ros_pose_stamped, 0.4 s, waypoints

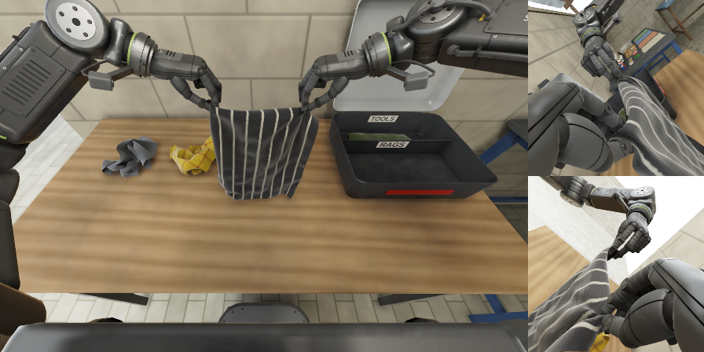R 481 -91 329, 4 37 -93, 9 92 38, 0, tips 14 38 102, 19 47 105, 5 45 104, -9 36 47, -18 35 43. L 480 106 329, 4 -37 -93, -10 92 -37, 0, tips 15 -37 103, 21 -48 106, 5 -44 104, -9 -36 47, -18 -35 43. Base. Head 0 52. Camera 129 0 550, 61 0 -79, 0 -100 0
right_pose: {position: {x: 0.4807, y: -0.0913, z: 0.3286}, orientation: {x: 0.049, y: 0.980, z: 0.191, w: 0.013}}
right_gripper: {position: 0.0000}
right_thumb: {thumb_x: 0.0144, thumb_y: 0.0380, thumb_z: 0.1023}
right_index: {index_x: 0.0195, index_y: 0.0475, index_z: 0.1052}
right_middle: {middle_x: 0.0046, middle_y: 0.0451, middle_z: 0.1036}
right_ring: {ring_x: -0.0089, ring_y: 0.0358, ring_z: 0.0467}
right_little: {little_x: -0.0183, little_y: 0.0348, little_z: 0.0427}
left_pose: {position: {x: 0.4797, y: 0.1062, z: 0.3287}, orientation: {x: -0.053, y: 0.980, z: -0.190, w: 0.009}}
left_gripper: {position: 0.0000}
left_thumb: {thumb_x: 0.0147, thumb_y: -0.0366, thumb_z: 0.1028}
left_index: {index_x: 0.0206, index_y: -0.0478, index_z: 0.1059}
left_middle: {middle_x: 0.0046, middle_y: -0.0443, middle_z: 0.1038}
left_ring: {ring_x: -0.0085, ring_y: -0.0359, ring_z: 0.0468}
left_little: {little_x: -0.0181, little_y: -0.0348, little_z: 0.0431}
base: {forward: 0.0000, left: 0.0000, turn_left: 0.000}
head: {pan: 0.000, tilt: 0.907}

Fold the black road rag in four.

right_pose: {position: {x: 0.5308, y: -0.0990, z: 0.3329}, orientation: {x: 0.066, y: 0.979, z: 0.191, w: 0.017}}
right_thumb: {thumb_x: 0.0146, thumb_y: 0.0523, thumb_z: 0.0955}
right_index: {index_x: 0.0178, index_y: 0.0378, index_z: 0.1014}
right_middle: {middle_x: 0.0043, middle_y: 0.0390, middle_z: 0.1000}
right_ring: {ring_x: -0.0086, ring_y: 0.0357, ring_z: 0.0467}
right_little: {little_x: -0.0177, little_y: 0.0340, little_z: 0.0434}
left_pose: {position: {x: 0.5311, y: 0.0963, z: 0.3318}, orientation: {x: -0.068, y: 0.979, z: -0.189, w: 0.012}}
left_gripper: {position: 0.0002}
left_thumb: {thumb_x: 0.0147, thumb_y: -0.0518, thumb_z: 0.0958}
left_index: {index_x: 0.0175, index_y: -0.0361, index_z: 0.1014}
left_middle: {middle_x: 0.0049, middle_y: -0.0386, middle_z: 0.1008}
left_ring: {ring_x: -0.0088, ring_y: -0.0358, ring_z: 0.0467}
left_little: {little_x: -0.0177, little_y: -0.0347, little_z: 0.0432}
